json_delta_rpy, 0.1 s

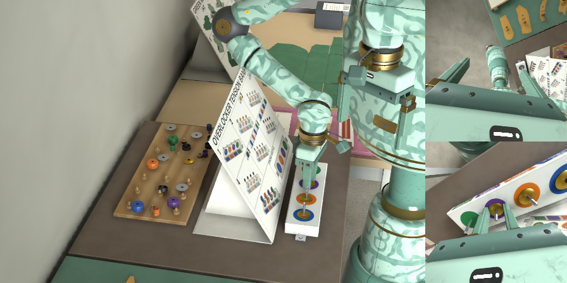R 109 -220 42, 0 0 -100, 92 40 0, 31. L 389 134 466, 0 0 -100, 0 -100 0, 110. Base. Camera 1264 729 1080, -56 -64 -53, -75 66 -1

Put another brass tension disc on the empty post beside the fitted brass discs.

{"right": {"position": {"x": 0.6, "y": -0.2, "z": 0.2}, "grip": 0.37}}
